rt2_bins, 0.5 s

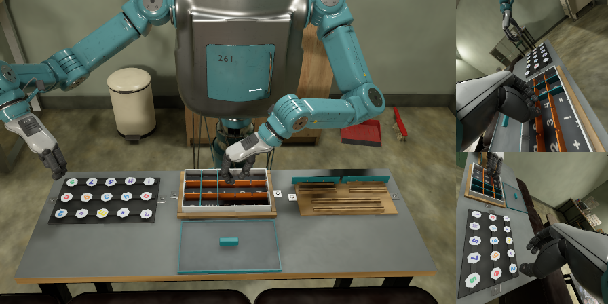R 520 -452 138, 0 0 -100, 71 71 0, 33, tips 15 23 125, 24 70 125, 7 70 125. L 477 -23 63, 0 -11 -99, -31 95 -11, 12, tips 13 -33 124, 21 -61 125, 4 -61 126. Base. Camera 1209 -75 784, -75 3 -66, 3 100 1

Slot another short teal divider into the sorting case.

0 128 128 128 128 128 128 169 128 128 128 128 128 128 128 128 128 121 182 129 135 130 201 223 128 128 128 128 127 128 128 128 127 128 128 128
